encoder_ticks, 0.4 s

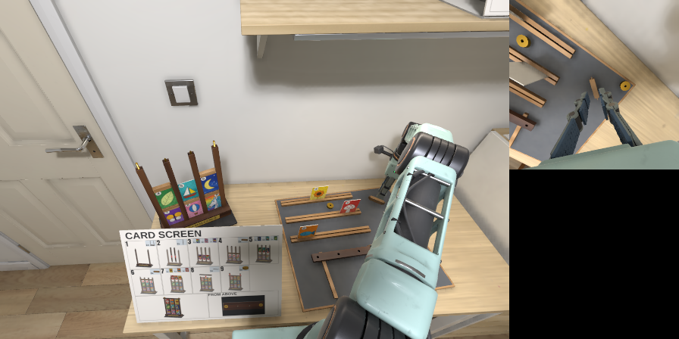R joints 38 79 4 42 -5 60 91, 578 -401 76, 0 0 -100, 82 -58 0, 24. Torso joints 442. Base. Camera 0 131 830, 69 -4 -72, -5 -100 0
2476,2944,2093,2523,1996,2726,3079,24,442,0,0,2048

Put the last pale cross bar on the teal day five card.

2472,2968,2091,2501,1996,2723,3080,24,442,0,0,2048
